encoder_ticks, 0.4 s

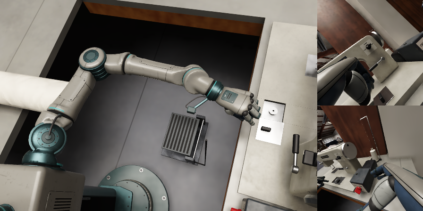R joints 149 68 37 122 97 28 -108, 535 -104 1107, 6 84 -54, 98 -16 -13, 93, tips 15 -10 122, 21 103 119, 4 105 123, -13 105 119, -28 101 98. L joints 57 76 121 93 127 21 123, 662 312 1015, 57 -31 -76, -67 37 -65, 0, tips 22 -45 80, 18 -50 119, 6 -37 87, -9 -31 78, -20 -32 71. Torso joints 792. Camera 535 80 1794, -20 34 -92, 98 7 -19
3745,2819,2470,3438,3156,2367,820,93,15,-10,122,21,103,119,4,105,123,-13,105,119,-28,101,98,2691,2913,3423,3106,3497,2283,3444,0,22,-45,80,18,-50,119,6,-37,87,-9,-31,78,-20,-32,71,792

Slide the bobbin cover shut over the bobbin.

3745,2818,2471,3438,3157,2367,819,93,15,-10,122,21,103,119,4,105,123,-13,105,119,-28,101,98,2675,2908,3428,3100,3518,2255,3435,0,21,-45,80,18,-50,119,6,-37,87,-9,-31,78,-19,-32,71,792
